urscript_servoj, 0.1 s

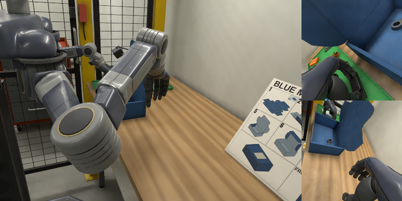R joints 73 88 -65 113 108 -78 -13, 396 -203 1024, 0 1 -100, 57 82 0, 46, tips 14 17 124, 21 78 125, 4 77 125, -13 77 122, -27 80 109. L joints 98 69 -90 122 70 -63 3, 390 306 877, 1 0 -100, -94 33 -1, 34, tips 14 -20 124, 24 -69 125, 6 -68 125, -10 -40 64, -21 -39 58. Torso joints 509. Base. Camera 113 -823 1321, 38 83 -40, 92 -39 6
servoj([1.2761, 1.5400, -1.1263, 1.9694, 1.8790, -1.3591, -0.2292]) # right
rq_move(134) # right
set_thumb([0.014, 0.017, 0.124]) # right
set_index([0.021, 0.078, 0.125]) # right
set_middle([0.004, 0.077, 0.125]) # right
set_ring([-0.013, 0.077, 0.122]) # right
set_little([-0.027, 0.080, 0.109]) # right
servoj([1.7148, 1.2116, -1.5777, 2.1212, 1.2263, -1.0978, 0.0471]) # left
rq_move(165) # left
set_thumb([0.014, -0.020, 0.124]) # left
set_index([0.024, -0.069, 0.125]) # left
set_middle([0.006, -0.068, 0.125]) # left
set_ring([-0.010, -0.040, 0.064]) # left
set_little([-0.021, -0.039, 0.058]) # left
set_torso([0.509])
set_base([0.000, 0.000, 0.0000])

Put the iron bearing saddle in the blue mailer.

servoj([1.2763, 1.5409, -1.1250, 1.9691, 1.8802, -1.3598, -0.2290]) # right
set_thumb([0.015, 0.017, 0.124]) # right
set_index([0.021, 0.077, 0.125]) # right
set_middle([0.003, 0.078, 0.125]) # right
servoj([1.7082, 1.2268, -1.5556, 2.1270, 1.2460, -1.1164, 0.0555]) # left
rq_move(205) # left
set_thumb([0.016, -0.035, 0.122]) # left
set_index([0.023, -0.062, 0.124]) # left
set_middle([0.006, -0.061, 0.123]) # left
set_ring([-0.010, -0.040, 0.061]) # left
set_little([-0.020, -0.039, 0.056]) # left
set_base([0.000, 0.000, 0.0001])
